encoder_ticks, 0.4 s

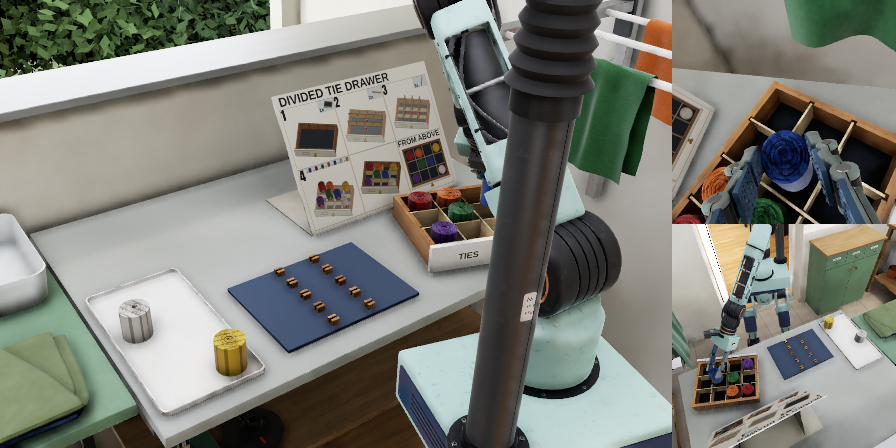R joints -13 41 -38 110 19 0 19, 600 -269 140, 45 -49 -75, -74 -68 -1, 45. Torso joints 386. Base. Camera -555 484 816, 81 -29 -51, -33 -94 1
1900,2519,1618,3299,2262,2051,2267,45,386,0,0,2048

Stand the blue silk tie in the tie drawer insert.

1886,2560,1617,3309,2275,2004,2281,43,386,0,0,2048
